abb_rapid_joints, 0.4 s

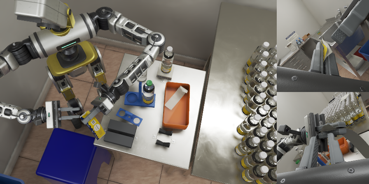R joints 116 67 -116 118 32 18 -90, 468 -100 364, 42 90 3, 83 -38 -42, 20. L joints 92 33 -88 100 -31 4 -107, 512 -83 355, 34 -94 0, -60 -22 -77, 2. Torso joints 480. Base. Camera 932 -62 1393, -38 20 -90, 47 88 0
T_ROB_R: MoveAbsJ [116.1,66.8,-115.8,117.7,32.1,18.3,-89.8], vmax, fine, tool0;
T_ROB_R: g_MoveTo 19.9;
T_ROB_L: MoveAbsJ [91.8,33.3,-88.4,99.9,-30.8,4.3,-107.2], vmax, fine, tool0;
T_ROB_L: g_MoveTo 1.7;
Set_torso [480.5];
Set_base [0.0,0.0,0.0];

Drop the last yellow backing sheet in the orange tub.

T_ROB_R: MoveAbsJ [106.5,71.0,-95.8,131.6,43.0,-15.6,-76.4], vmax, fine, tool0;
T_ROB_L: g_MoveTo 0.5;
